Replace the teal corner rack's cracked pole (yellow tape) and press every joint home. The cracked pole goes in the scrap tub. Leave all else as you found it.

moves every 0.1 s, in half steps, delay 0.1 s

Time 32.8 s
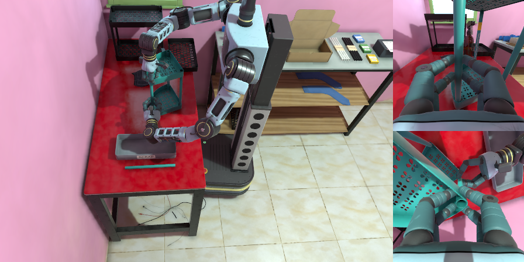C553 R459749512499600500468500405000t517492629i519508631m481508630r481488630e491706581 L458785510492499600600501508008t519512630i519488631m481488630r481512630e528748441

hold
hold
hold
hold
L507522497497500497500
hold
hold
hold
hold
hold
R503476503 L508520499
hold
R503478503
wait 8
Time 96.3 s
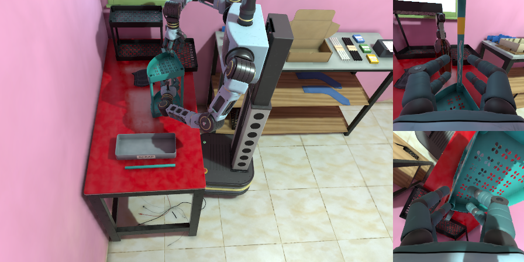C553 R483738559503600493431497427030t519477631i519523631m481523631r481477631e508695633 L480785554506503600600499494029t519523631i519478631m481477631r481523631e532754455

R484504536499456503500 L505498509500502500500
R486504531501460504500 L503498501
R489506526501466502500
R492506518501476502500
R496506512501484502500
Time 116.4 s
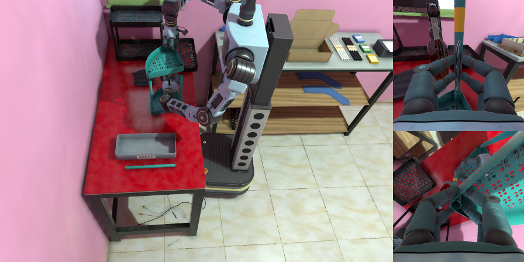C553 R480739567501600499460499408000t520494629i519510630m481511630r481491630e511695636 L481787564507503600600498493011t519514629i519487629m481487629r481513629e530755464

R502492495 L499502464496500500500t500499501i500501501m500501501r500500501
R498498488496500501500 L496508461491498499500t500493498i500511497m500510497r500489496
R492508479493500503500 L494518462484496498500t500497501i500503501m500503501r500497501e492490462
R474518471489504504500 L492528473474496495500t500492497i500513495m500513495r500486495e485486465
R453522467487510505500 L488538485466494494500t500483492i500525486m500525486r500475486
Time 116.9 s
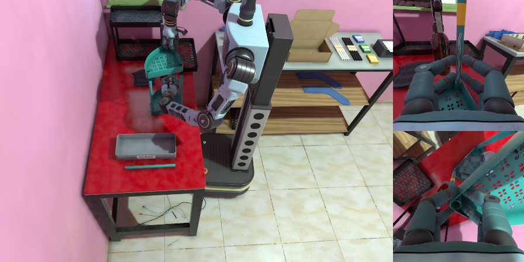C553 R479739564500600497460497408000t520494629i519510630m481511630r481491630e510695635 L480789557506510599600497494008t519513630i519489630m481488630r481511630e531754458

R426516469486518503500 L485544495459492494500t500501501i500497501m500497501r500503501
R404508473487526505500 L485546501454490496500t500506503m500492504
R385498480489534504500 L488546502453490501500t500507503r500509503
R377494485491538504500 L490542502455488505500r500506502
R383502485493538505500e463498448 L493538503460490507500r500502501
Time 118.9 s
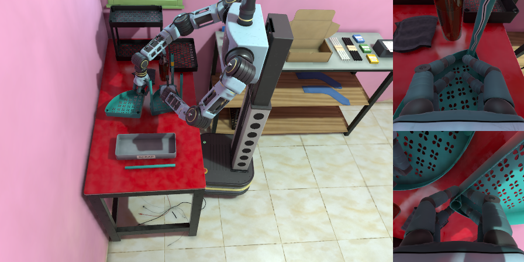C553 R440801540497600497429496430000t520494629i519510630m481510630r481491630e496719590 L475807557493558581600500509012t519514631i519486631m481486631r481514631e518746453

R502546499
R502536499
R504526499
R503518501
Rt499522485i500461469m500462469r500537471
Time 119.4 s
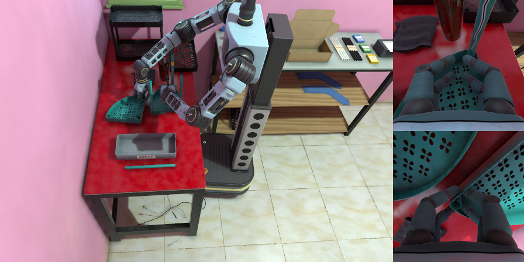C553 R440810539497600498429497430000t520494629i519510630m481510630r481491630e498724582 L475807557493558581600500509012t519514631i519486631m481486631r481514631e518746453

R503502501t499517490i500467477m500468477r500531479
Rt499516491i500469479m500469479r500529481
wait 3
R502500499t499513494i500475486m500476486r500524487
Rt500504498i500491496m500491496r500509496
Rt500499500i500501500m500501500r500499500
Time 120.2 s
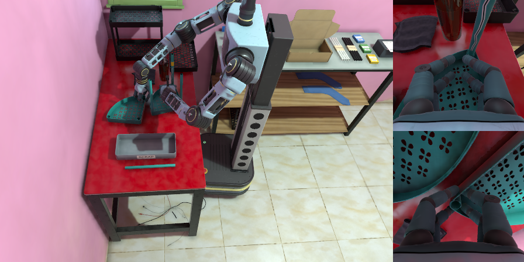C553 R440811539497600498429497430000t520494629i519510630m481511630r481491630e499724581 L475807557493558581600500509012t519514631i519486631m481486631r481514631e518746453

R503498501t500497500i500503500m500503500r500497500
Rt500495500i500504500m500505500r500495500
Rt499492501i500505500m500506500r500494500
Rt498490501i500506500m500506500r500494500
Rt498494501i500503500m500503500r500497500
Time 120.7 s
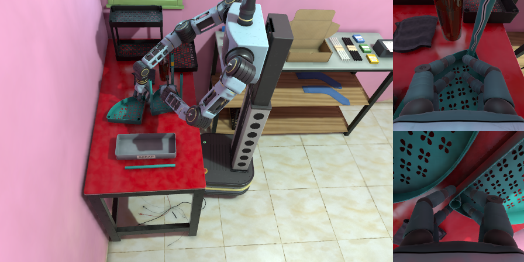C553 R440812539497600498429497430013t520487630i519516631m481517631r481485631e499724581 L475807557493558581600500509012t519514631i519486631m481486631r481514631e518746453

Ri500501500m500500501
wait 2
R503490501t500500501m500499500
R503480501
R503462501 L503500501
R503446501e485476534
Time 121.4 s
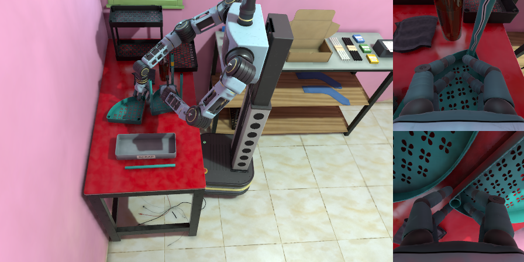C553 R440810539497600498429496430020t519482631i519518631m481518631r481482631e498724582 L475807557493558581600500509012t519514631i519486631m481486631r481514631e518746453

R501428508496502500500e483468550 L501500504
R499416515491506499500t500495500i500505500m500506500r500495500
R496404529485512499500 L501498504
R492398541478518498500m500505500
R488392554471522498500r500497500
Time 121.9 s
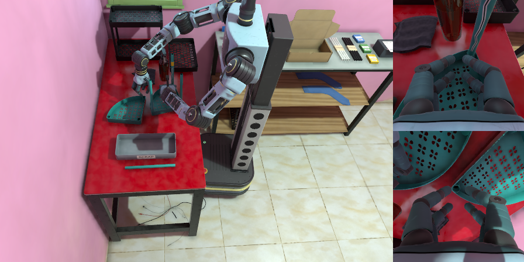C553 R440796541496600494426493433026t519479631i519521631m481521631r481480631e496718594 L475807557493558581600500509012t519514631i519486631m481486631r481514631e518746453

R488390563467526498500 L503500501
R485388568465528498500e525468600
R484388570463530497500e531470593
R484390570461530498500e535472585
R488392569461528498500
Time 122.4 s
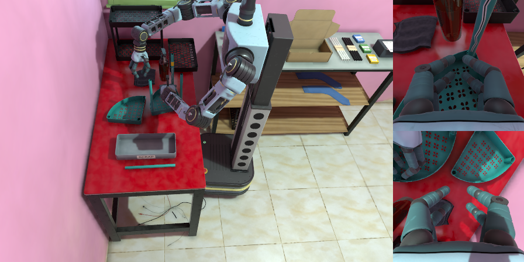C553 R437773553494596472415480451029t519477631i519523631m481523631r481477631e500711616 L475807558493558581600500509012t519514631i519486631m481486631r481514631e518746453

R497404563461528500500
R509418557461526500500
R522438547460524501500
R536456538458524501500
R546470530456522502500
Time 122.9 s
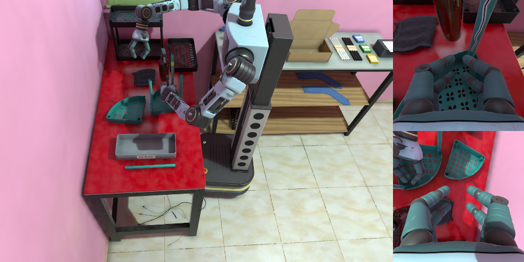C553 R436754566486585448408470476029t519477631i519523631m481523631r481477631e511708632 L475807558493559581600500509012t519514631i519486631m481486631r481514631e518746453

R553480527456522502500
R556486523456520502500
R558488523456520504500
R560488522456520504500
R559488520456520504500
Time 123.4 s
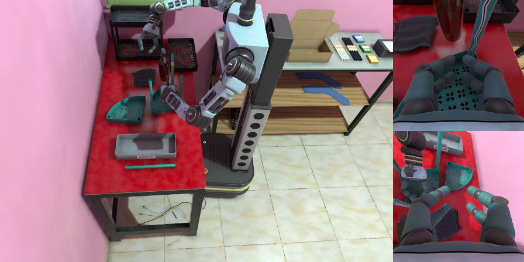C553 R447748571474564428407464501029t519477631i519523631m481523631r481477631e529709646 L475807558493559581600500509012t519514631i519486631m481486631r481514631e517746453

R559488520456520504500
R557490519456518504500
R547492516465516503500
R535494512473512502500
R527496509481510501500
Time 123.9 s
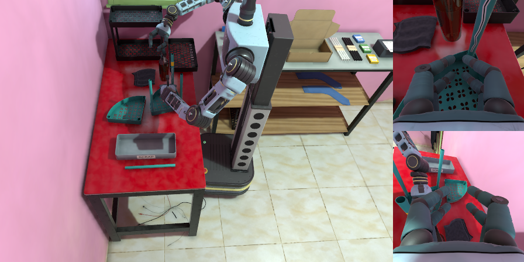C553 R458745575462539416410466525029t519477631i519523631m481523631r481477631e547704652 L475807558493559581600500509012t519514631i519486631m481486631r481514631e517746453

R523496504483508500500
R523496504484508502500
R525496503482506503500
R526496507482508503500
R528496513481510501500
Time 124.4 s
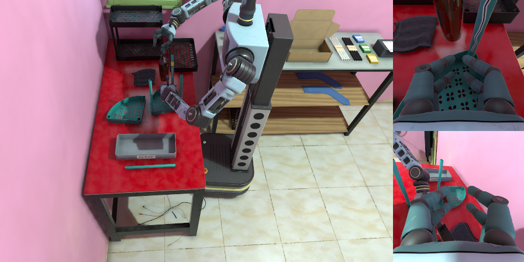C553 R463744577456527414412469536029t519477631i519523631m481523631r481477631e552701654 L475807558493559581600500509012t519514631i519486631m481486631r481514631e517746453

R531494514479510502500
R537492514475512503500e576562480
R546492514467516504500e597584463
R555490520463520504500e615596443
R559490520458520503500e621596424
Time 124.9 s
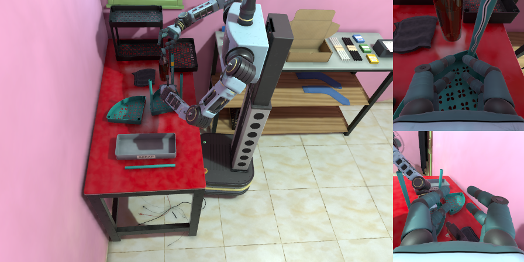C553 R470743579449511415416475547029t519477631i519523631m481523631r481477631e566713651 L475807558493559581600500509012t519514631i519486631m481486631r481514631e518746454

R558494518460520502500e614586411
R556506513464520501500e600572404
R552528508470520499500e589560402
R549550500480520497500e576552398
R547576493489520494500e564548392
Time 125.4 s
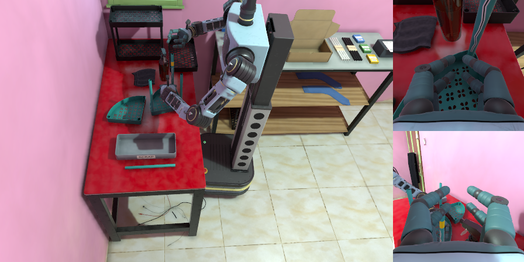C553 R481743584436489424425490565029t519477631i519523631m481523631r481477631e590730633 L475807558493559581600500509012t519514631i519486631m481486631r481514631e518746454

R543600488498520488500e554544389
R540616482502520484500
R540622480504518483500
R533618479507518484500
R523608476508516486500
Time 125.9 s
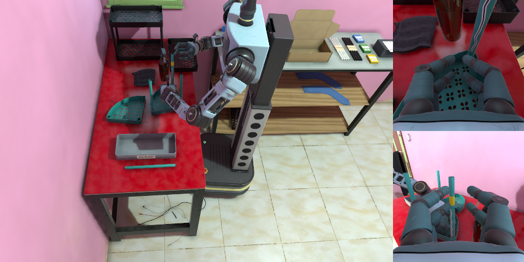C553 R490764582424491435435498576029t519477631i519523631m481523631r481477631e601738611 L475807558493559581600500509012t519514631i519486631m481486631r481514631e517746454

R510588475506512487500
R498564473505510490500
R488540475
R485520478
R486508486
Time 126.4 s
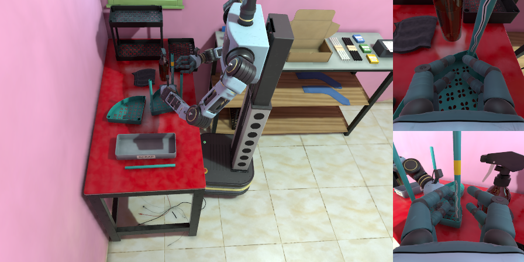C553 R491782577418499442442500582029t519477631i519523631m481523631r481477631e601742601 L475807558493559581600500509012t519514631i519486631m481486631r481514631e517746454

R493502492
hold
hold
hold
R493498492 L502502499
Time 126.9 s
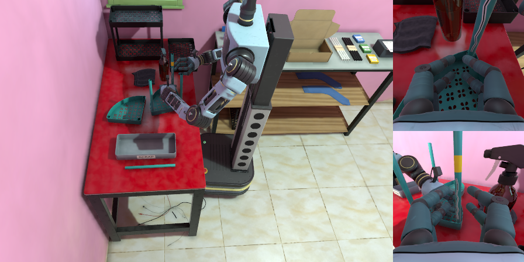C553 R489783575418500442442500582029t519477631i519523631m481523631r481477631e600744601 L475807558493559581600500509012t519514631i519486631m481486631r481514631e517746454

R483500485 L502506499
R472500478e480512503 L502510499
R467500476e476514505 L502512499
R470498477 L500510500
R475498480 L500510500
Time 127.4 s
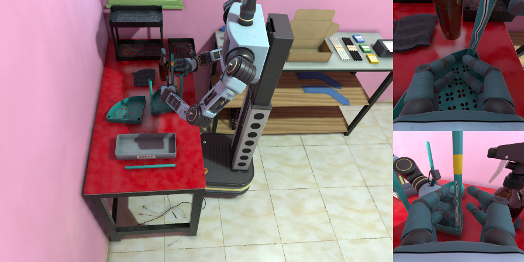C553 R484783572418500443443500582029t519477631i519523631m481523631r481477631e597745601 L475809558493559581600500509012t519514631i519486631m481486631r481514631e518746455

L502510499
L501512497
L501514497
L502514499
hold
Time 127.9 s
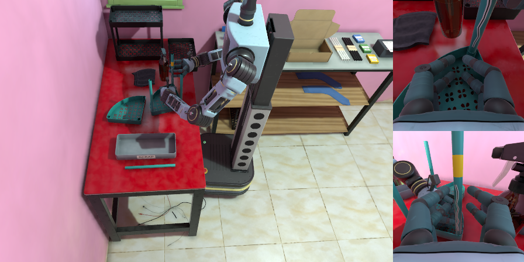C553 R482783570418500442442500582029t519477631i519523631m481523631r481477631e594747601 L475810558493558581600500509012t519514631i519486631m481486631r481514631e519747456

Rt500506500i500495500m500494500r500504500
hold
Rt500506500r500504500 Lr500501501
Rt500506500i500495500m500494500r500504500 Lm500500501
Rt500506500i500495500m500494500r500504500
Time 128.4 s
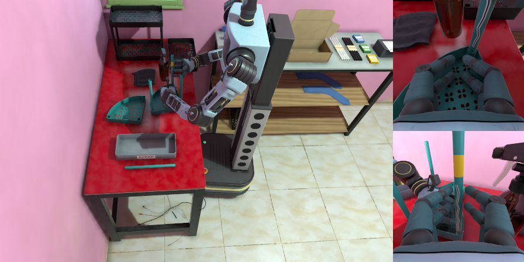C553 R482783570418500442442500582019t519483631i519519631m481518631r481480631e594747601 L475810558493558581600500509012t519514631i519486631m481486631r481514631e519747456

Rt500506500i500495500m500494500r500504500
Rt500501499i500495500m500499499r500504500
Ri500501500m500500499r500504500 L504514499
R497500499i500501500r500504500 Lr500501501
Rr500504501
Rt500506498i500490496m500491497r500507497
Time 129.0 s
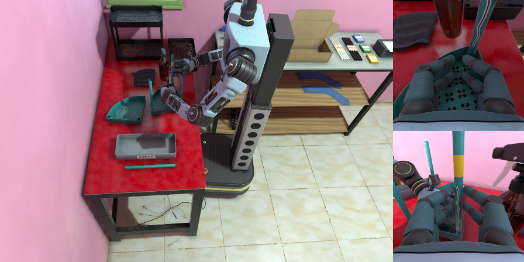C553 R482783570418500442442500582014t519486631i519516631m481516631r481486631e594747601 L475810558492558581600500509012t519514631i519486631m481486631r481514631e519747456

Rt500518492i500472486m500473486r500525487 Lm500499501
Rt500527484i500459472m500459472r500538472
Rt500530481i500457467m500457467r500541467
Rt500529481
R501496502
R501494502t500528482
R501490502 Lr500502501
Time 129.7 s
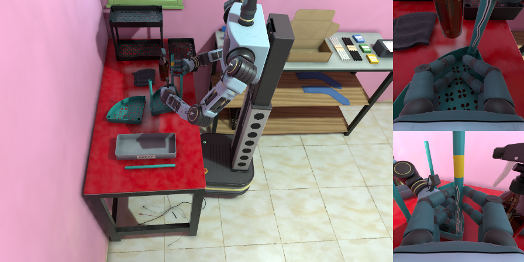C553 R482783569418500443443500582008t519489630i519513630m481513630r481489630e594747601 L475810558492558581600500509012t519514631i519486631m481486631r481514631e519747456

hold
hold
R500490500
hold
Lm500497501
Lr500501501
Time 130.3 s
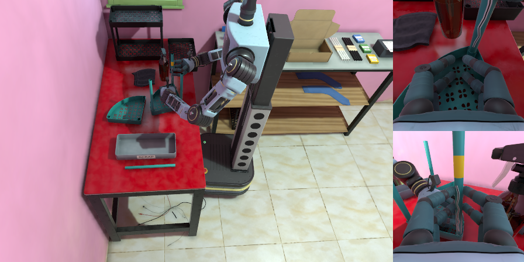C553 R482783570418500443443500582008t518489630i519513630m481513630r481489630e595747601 L475810558493558581600500509012t519514631i519486631m481487631r481515631e519747456

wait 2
L505520496m500497502r500500501
L505522496
R502490499 L505526496m500496502
L505526496
R499488498 L505528496
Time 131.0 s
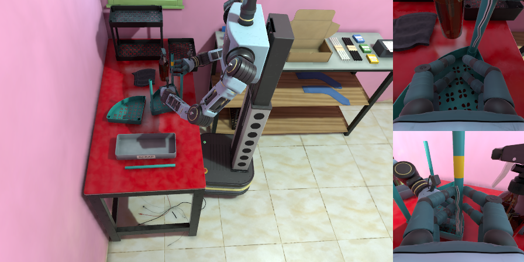C553 R482782570418500443443500582008t518489630i519513630m481513630r481489630e595747601 L474810558493558581600500509012t519514631i519486631m481487631r481515631e519747456

hold
Lm500495502
hold
hold
Lm500494502
hold
hold
Lm500494503r500499502
hold
hold
hold
Lm500494502
hold
Lr500500501
Lm500494502
hold
hold
hold
hold
Lm500493503
hold
hold
Lr500501501
hold
hold
hold
Lm500492503
hold
hold
hold
hold
Lm500491503
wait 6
Lm500490503
hold
hold
hold
hold
hold
Lm500490503
hold
hold
Lm500489503
hold
Lr500500501
Lm500489504
hold
Lr500501501
hold
hold
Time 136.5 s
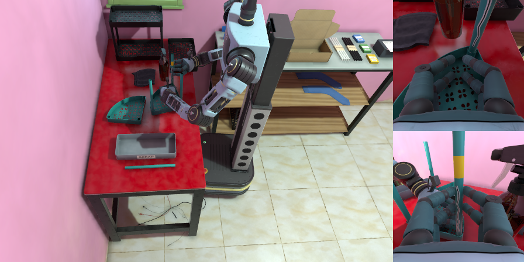C553 R482782570418500443443500582008t518489630i519513630m481513630r481489630e594747601 L475810558493558581600500509012t519514631i519486631m481487631r481514631e519747457

R501490497
hold
hold
hold
Lm500488504
hold
hold
hold
hold
hold
hold
Lm500487504
hold
hold
hold
hold
hold
Lm500487505r500500502
hold
Lm500486505
hold
Lm500486504r500501501
hold
hold
hold
hold
Lr500501500
Lm500485503
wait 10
Lm500485505r500501502
hold
hold
hold
Lm500484504
hold
Lr500502501
hold
hold
hold
hold
hold
hold
hold
hold
R501490497
hold
hold
hold
Lm500483504
hold
hold
hold
hold
hold
hold
Lm500483505r500503502
hold
hold
hold
hold
Lm500482504
hold
hold
hold
hold
hold
hold
Lm500482504
Lr500503501
hold
hold
hold
hold
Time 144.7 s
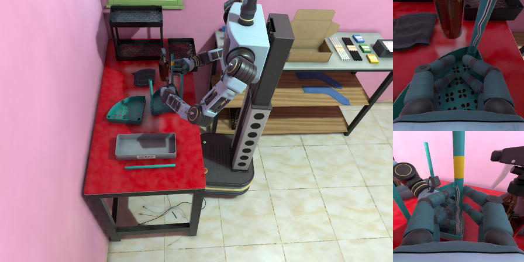C553 R482782570418500443443500582008t518489630i519513630m481513630r481489630e595747601 L475810558492558581600500509012t519514631i519486631m481486631r481514631e519747456

Lm500481504
Lm500481505
Lr500503502
hold
hold
Lm500481505
hold
hold
hold
hold
Lm500480505
hold
Lr500504502
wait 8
Lm500480504
hold
hold
hold
Lr500505501
hold
Lr500505502
Lr500505502
hold
hold
Lm500480505
R500492500
hold
hold
R497490499
hold
hold
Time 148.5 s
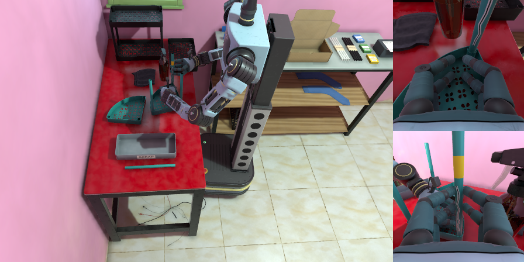C553 R482781570418500443443500582008t518489630i519513630m481513630r481489630e595747601 L475810558492557581600500510012t519514631i519486631m481486631r481514631e519747457

R499490498 Lr500506503
hold
hold
R500488500 Lm500480505
hold
hold
R499488498
hold
R501488497 Lr500507502
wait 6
Lr500507502
hold
hold
hold
hold
Lm500479504
hold
hold
Lr500507503
Lm500479505
hold
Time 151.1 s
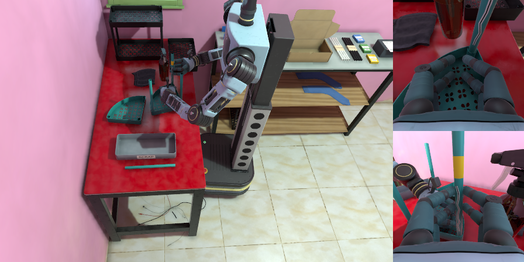C553 R482781570418500443443500582008t518489630i519513630m481513630r481489630e595747602 L474810558492557581600500509012t519514631i519486631m481486631r481514631e519747456

Lr500508503
hold
hold
R499488498
hold
hold
hold
Lr500509503
hold
hold
hold
hold
hold
hold
hold
hold
R502488499
Lr500510503
hold
hold
hold
hold
hold
hold
hold
hold
Lr500510503
hold
hold
hold
hold
R499488498
Lm500478505
Lr500511503
hold
hold
hold
hold
Lm500478504
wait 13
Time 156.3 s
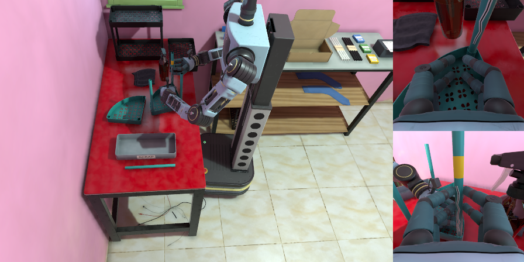C553 R482781570418500443443500582008t518489630i519513630m481513630r481489630e595746602 L474810558492557581600500509012t519514631i519486631m481486631r481514631e519747457

hold
hold
Lm500478504r500512503
R502488499
hold
hold
R499488498
hold
hold
hold
Lm500477504
Lm500477505
hold
Lr500512504
hold
hold
hold
hold
hold
hold
hold
hold
Lr500513504
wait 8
Lr500514503
hold
hold
hold
hold
hold
R502488499
hold
hold
R499488498
hold
Lr500513504
hold
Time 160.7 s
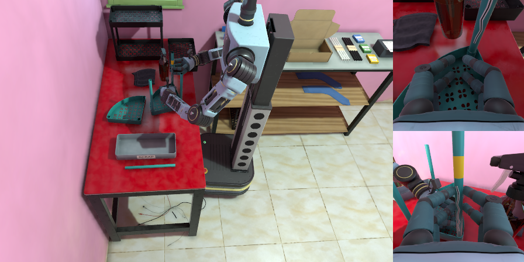C553 R482780570418500443443500582008t518489630i519513630m481513630r481489630e595746602 L474810558492557581600500509012t519514631i519486631m481486631r481514631e519747456

hold
hold
hold
hold
hold
hold
hold
hold
hold
hold
hold
hold
hold
hold
hold
hold
Lm500477504
hold
Lr500514504
hold
hold
R500488500
hold
hold
hold
R501488497
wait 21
Lr500515504
hold
R499488498
hold
hold
hold
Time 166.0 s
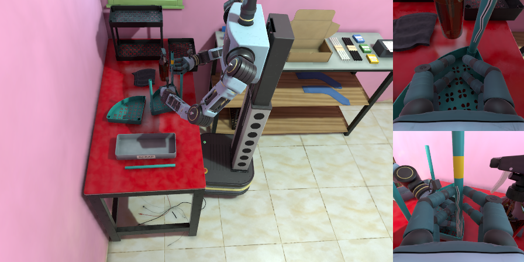C553 R482779570418500443443500582008t518489630i519513630m481513630r481489630e595746602 L474810558492557581600500509012t519514631i519486631m481486631r481514631e519747457

hold
hold
R502488499
hold
hold
hold
hold
hold
Lm500476504
hold
hold
hold
hold
hold
hold
hold
hold
hold
hold
hold
hold
hold
Lm500477504
hold
hold
hold
hold
hold
hold
hold
R499488498 Lr500516504
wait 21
R502488499
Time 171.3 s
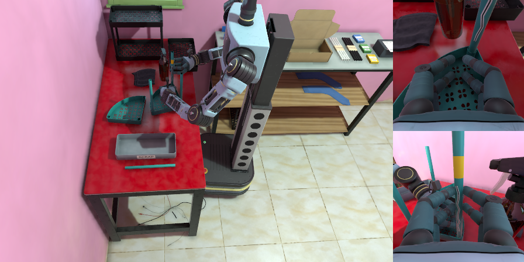C553 R482779570418500443443500582008t518489630i519513630m481513630r481489630e595746602 L474810558492557581600500509012t519514631i519486631m481486631r481514631e519747457

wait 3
R499488498
hold
hold
Lm500477503
hold
Lm500479503
Lm500482503
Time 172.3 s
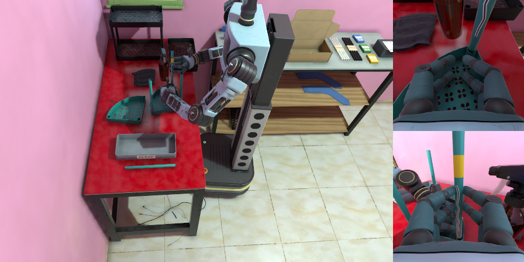C553 R482776569418499442442499582008t519489630i519513630m481513630r481489630e596745603 L475810558492557582600501509012t519514631i519486631m481482632r481514631e519747457

Lm500485503
Lm500487503
Lm500488503
Lm500489503
Lm500490503
Lm500491503
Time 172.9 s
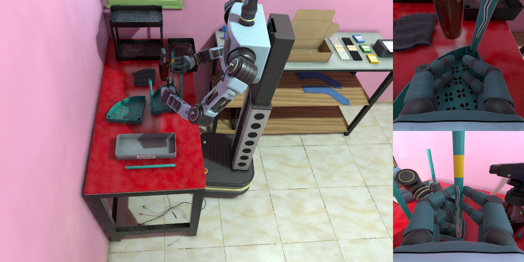C553 R482777570418500442442500582008t519489630i519513630m481513630r481489630e596745603 L475810558492557582600501509012t519514631i519486631m481481632r481515631e519748457

Lm500492503
Lm500493503r500514503
hold
Lm500494502r500513503
R492502501 Lm500495502r500512503
R490504502 Lm500495502
Lm500496502r500511503
Lm500497502
Lr500510502
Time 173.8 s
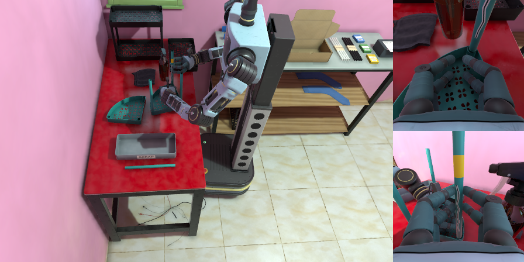C553 R482777570418500442442500582008t519489630i519513630m481513630r481489630e595746603 L474810558492557582600501509012t519514631i519486631m481482632r481516632e519748457

Lm500498501
Lm500499501r500509502
Lr500508502
R498500501 L507526495m500500501r500507503
R498498501 L507524495
R498494501 L507520495m500501500r500506502
R496492500 L507514495m500502500r500506502e493496498
R497488499 L505506496r500505502e492494495
R498486501 L507496495t500504500i500495500m500499499r500509501
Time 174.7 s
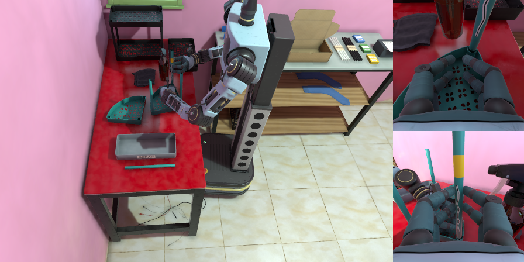C553 R481777570418500443443500582008t519489630i519513630m481513630r481489630e596746603 L474810558492557581600501509012t519514631i519486631m481482632r481517632e518747456

R503482503 L505476496t500506500i500494500m500497499r500512501
R509482507 L506452498497500499500m500495498
R522484517 L504422499497498499500m500497499r500502499
R530490529 L503402497497496497500r500495498
R538498537 L505384496499494496500
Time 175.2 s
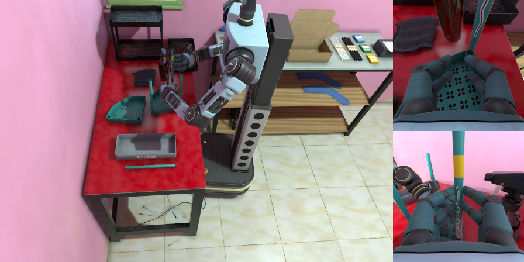C553 R482773571418500442442500582008t519489630i519513630m481513630r481489630e598744605 L475804557492559580600500509023t519520631i519481631m481479631r481527633e516744452

R539504541 L504372494498492494500m500501500r500495499
R536510538e520482503 L504366494498492494500
R531510531e514486503 L504364494498490494500
R521506520 L504364494498492494500
L504366494496492495500
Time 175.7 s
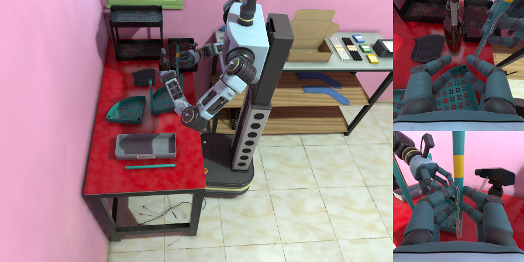C553 R490774579418500442442500582008t519489630i519513630m481513630r481489630e603739606 L475777556490561578599497515024t519520631i519480631m481480631r481521631e512738444

L502376482495490493500
L500392468494486490500e478460476
L497416443494480485500
L497440420493476481500
L494464395491472478500
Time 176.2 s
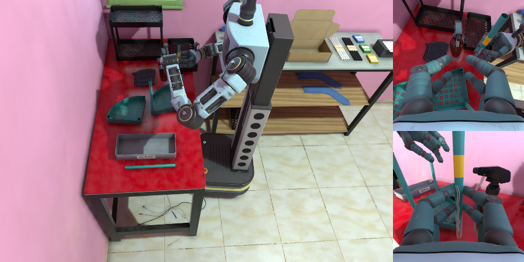C553 R491774581418500442442500582008t519489630i519513630m481513630r481489630e603739606 L475752551486565575596492525024t519520631i519480631m481480631r481520631e507730439

L492480379489468476500
L490492369488466475500
L489496365487466473500
R502500499 L488498363487466473500
L490498367487466473500
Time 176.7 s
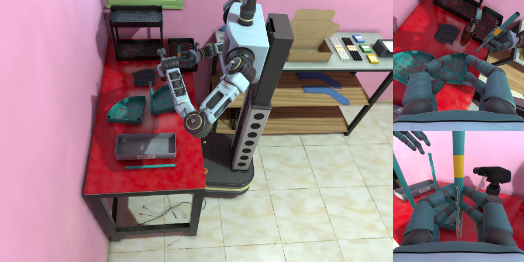C553 R491774580418500442442500582008t519489630i519513630m481513630r481489630e603739606 L473747526481573566585479547024t519520631i519480631m481480631r481520631e515723423

L492498400490474480500e542454447
L498500445
L498500479498494494500
Ri501458466m501458467r501540467
hold
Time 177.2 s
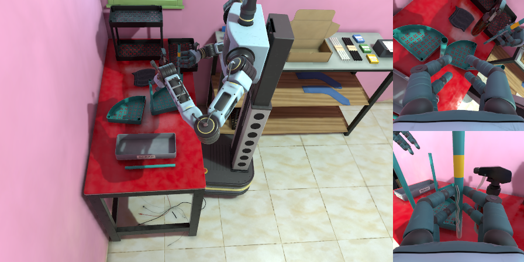C553 R491774580418500442442500582008t519489630i519513630m481513630r481489630e603739605 L471747508481579558573472562024t519520631i519480631m481480631r481520631e523715413

hold
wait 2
R504500499
R506498500t499528482i501458466m501459467r501540467
R506498500i501458466m501459467r501540467
Ri501458466m501458467r501540467
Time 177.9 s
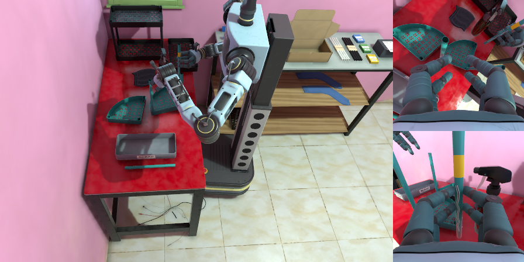C553 R491774580418500442442500582008t518489630i519513630m481513630r481489630e603739605 L471747508481579558573471562024t519520631i519480631m481480631r481520631e523715413

Rt500528482i501458466m501458467r501540467
hold
R502500499
hold
L499498468498492494500
L495498425494480485500
L491496388490470478500
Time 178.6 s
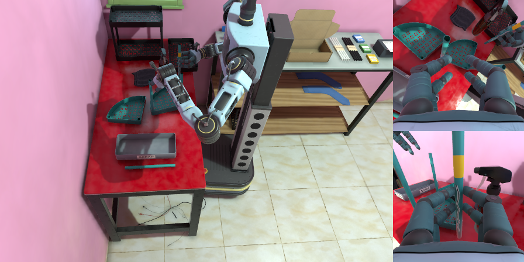C553 R491774580418500442442500582008t518489630i519513630m481513630r481489630e603738605 L470747505481580557571471564024t519520631i519480631m481480631r481520631e523714412

L490496369488466475500
L489496365488466475500
L487496366488464475500
L487496366487464473500
L487496366487464473500
